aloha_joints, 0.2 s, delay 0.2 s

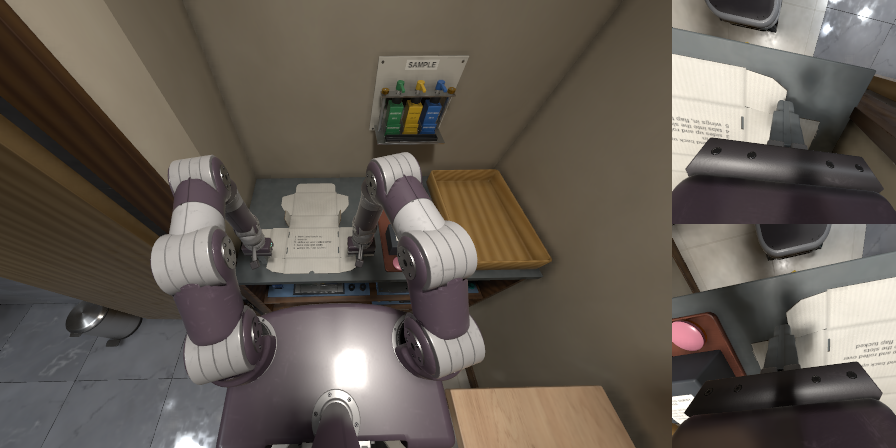R joints -15 42 32 98 3 10 12, 382 -99 910, -3 0 -100, 0 100 0, 0. L joints 13 43 32 98 -5 10 -9, 384 265 909, -4 0 -100, 1 100 0, 0. Torso joints 846. Base. Camera 11 -1 1709, 55 -1 -83, -2 -100 0
[0.221, 0.742, 0.552, 1.708, -0.079, 0.179, -0.150, 0.00, -0.265, 0.739, 0.554, 1.710, 0.055, 0.170, 0.212, 0.00, 0.846, 0.000, 0.000, 0.000]

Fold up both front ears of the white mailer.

[0.256, 0.917, 0.478, 1.583, -0.133, 0.297, -0.135, 0.00, -0.200, 0.924, 0.448, 1.649, 0.113, 0.243, 0.090, 0.00, 0.844, 0.000, 0.000, 0.000]
